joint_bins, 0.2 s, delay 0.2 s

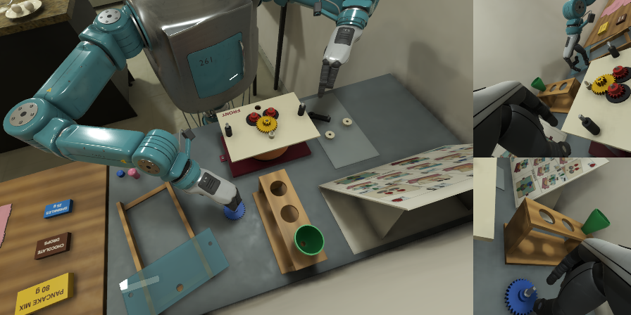R joints 91 57 -83 105 74 -54 18, 559 -215 84, 2 2 -100, 84 55 3, 15, tips 15 26 124, 15 68 125, 7 44 74. L joints 69 50 -38 123 80 -73 9, 476 138 200, 14 -19 -97, -59 77 -23, 16, tips 15 -25 124, 15 -69 126, 7 -44 73. Torso joints 260. Base. Camera 741 -244 603, -46 20 -87, 52 85 -8

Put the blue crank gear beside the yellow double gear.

128 128 128 128 128 128 128 39 128 128 128 128 128 128 128 128 128 106 138 148 110 167 138 76 42 128 128 128 128 128 128 128 128 128 128 128 128 128
